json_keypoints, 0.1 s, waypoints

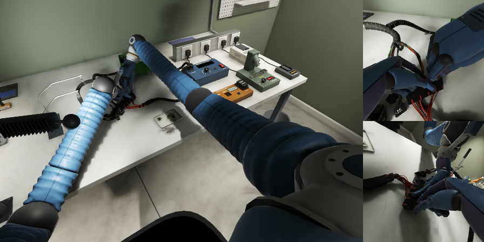R 888 -237 52, 2 11 -99, -47 88 9, 0, tips 14 32 144, 19 54 144, 0 33 79, -9 32 70. L 856 -207 38, 13 -65 -75, -85 -46 25, 2, tips 21 -34 145, 15 -64 142, 7 -37 66, -10 -36 58. Camera 67 -45 638, 59 -37 -71, -53 -85 0
{"right": {"points": [886.3, -249.8, 171.5, 893.0, -245.5, 51.4, 883.5, -228.0, 53.1], "thumb": [14.3, 31.9, 143.8], "index": [18.9, 53.8, 143.8], "middle": [0.3, 33.2, 79.3], "ring": [-9.2, 31.6, 70.4]}, "left": {"points": [839.5, -129.1, 127.9, 846.5, -212.2, 40.9, 864.8, -202.1, 35.5], "thumb": [21.4, -33.8, 145.0], "index": [14.6, -63.5, 142.1], "middle": [6.7, -37.3, 66.3], "ring": [-9.8, -35.9, 57.9]}}

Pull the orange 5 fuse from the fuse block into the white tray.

{"right": {"points": [887.8, -248.2, 167.2, 894.6, -244.9, 47.0, 885.1, -227.3, 48.7], "thumb": [13.7, 31.4, 143.8], "index": [17.9, 51.5, 143.3], "middle": [-0.6, 34.4, 80.6], "ring": [-8.9, 31.7, 70.4]}, "left": {"points": [838.3, -131.0, 114.6, 844.9, -213.8, 27.4, 862.1, -204.3, 22.0], "thumb": [18.8, -77.5, 133.9], "index": [21.9, -12.1, 113.2], "middle": [7.2, -36.9, 66.3], "ring": [-9.7, -35.9, 58.0]}}
